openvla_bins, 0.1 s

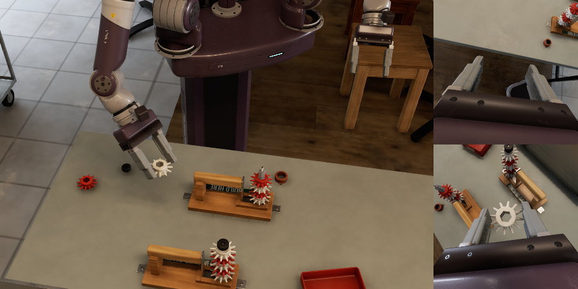R -128 49 1234, 50 84 21, -65 53 -55, 55. L 418 -202 1482, -10 99 3, -99 -11 9, 76. Base. Camera 2001, 1 -71 -71

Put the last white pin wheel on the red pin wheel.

145 127 133 128 117 118 123 128 128 128 128 128 128 207 128 128 128
